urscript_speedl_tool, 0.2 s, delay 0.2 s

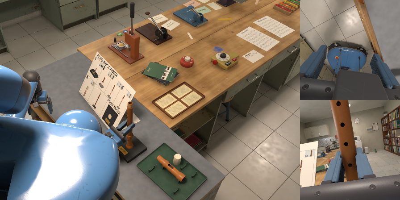R -28 1193 1013, 71 -30 64, 67 1 -74, 27. L -488 1189 1070, 0 100 0, 99 0 10, 94. Base. Camera 1409, 4 71 70, 100 -6 0

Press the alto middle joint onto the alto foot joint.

speedl(in_tool([-0.005, -0.002, 0.002, 0.00, 0.00, 0.00]), a=5) # right
rq_move(254) # right
speedl(in_tool([0.000, 0.000, 0.000, 0.00, 0.00, 0.00]), a=5) # left
rq_move(0) # left
set_base([0.000, 0.000, 0.00])
